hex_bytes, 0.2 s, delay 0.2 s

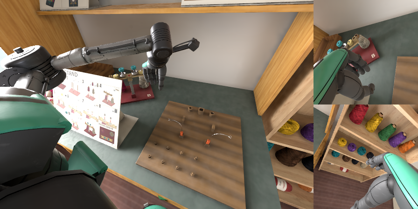R 483 73 -64, 0 100 0, 61 0 79, 96, tips 15 -12 123, 21 106 124, 4 106 125, -13 107 122, -28 104 102. L -8 289 437, -1 100 1, 26 1 -97, 29, tips 15 -25 124, 21 -68 125, 5 -70 125, -12 -68 122, -28 -70 109. Base. Head 37 38. Camera 508, -4 68 73, 100 6 0

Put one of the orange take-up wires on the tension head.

8008008008008008000008008008008008008008008008008008008008008008009079A19457FB7FA99EBF57FC89A8278077B38137F37F980A800800800800800800800800800800800
